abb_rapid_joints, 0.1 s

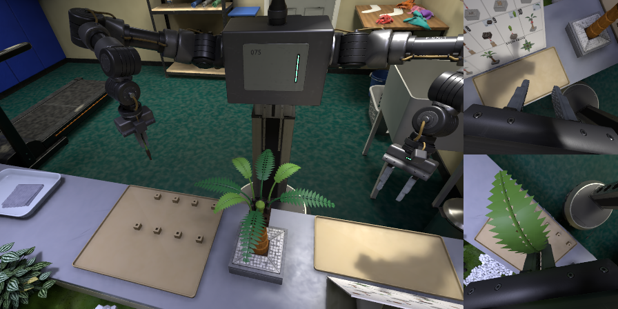R joints 134 60 -131 127 -81 17 -81, 384 -425 316, -7 -4 -100, -78 63 3, 4. L joints 117 67 -122 126 -54 -3 -72, 473 345 273, 32 -27 -91, -64 -77 0, 43. Torso joints 777. Base. Camera 993 24 845, -73 -17 -66, -17 98 -7
T_ROB_R: MoveAbsJ [134.0,60.2,-131.3,126.7,-80.6,17.5,-81.4], vmax, fine, tool0;
T_ROB_R: g_MoveTo 4.4;
T_ROB_L: MoveAbsJ [117.1,66.8,-122.0,126.4,-54.5,-3.2,-72.3], vmax, fine, tool0;
T_ROB_L: g_MoveTo 43.4;
Set_torso [777.1];
Set_base [0.0,0.0,0.0];

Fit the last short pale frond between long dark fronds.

T_ROB_R: MoveAbsJ [144.0,55.3,-133.8,124.7,-80.3,28.8,-58.0], vmax, fine, tool0;
T_ROB_R: g_MoveTo 0.4;
T_ROB_L: MoveAbsJ [117.2,66.8,-122.0,126.4,-54.5,-3.1,-72.4], vmax, fine, tool0;
